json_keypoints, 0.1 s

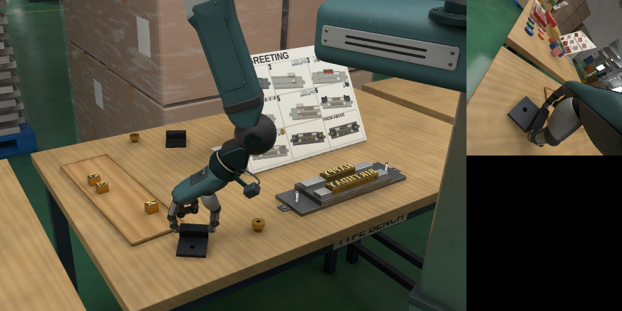R 366 209 890, 10 -10 -99, 72 69 1, 35, tips 15 13 124, 15 80 126, 6 45 63. Base. Camera -253 787 1450, 60 -67 -43, -74 -67 1
{"arm": {"points": [353.9, 220.6, 1008.4, 346.5, 189.6, 889.5, 386.0, 227.6, 889.7], "thumb": [14.8, 12.7, 124.4], "index": [14.9, 79.7, 125.5], "middle": [6.1, 45.3, 62.9]}, "base": [0.0, 0.0, 0.000]}

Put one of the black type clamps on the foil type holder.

{"arm": {"points": [354.8, 213.9, 1035.4, 352.4, 188.2, 916.5, 381.5, 215.2, 916.7], "thumb": [16.0, 38.4, 119.9], "index": [17.4, 55.6, 121.0], "middle": [6.1, 45.4, 62.7]}}
